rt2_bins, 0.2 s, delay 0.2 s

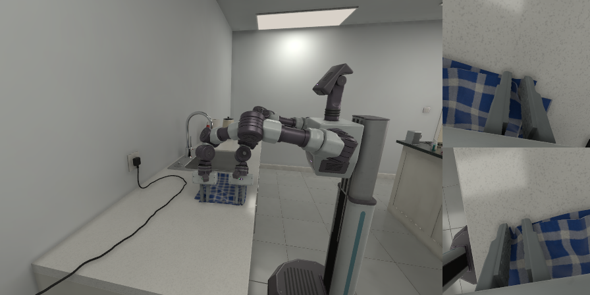R 450 253 915, -2 43 -90, 100 7 1, 17. L 609 261 911, -4 20 -98, 100 8 -3, 15. Camera 368 1038 1387, 20 -94 -26, -98 -21 1

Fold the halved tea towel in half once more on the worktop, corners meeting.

0 128 128 128 127 128 128 244 128 128 128 128 128 128 242
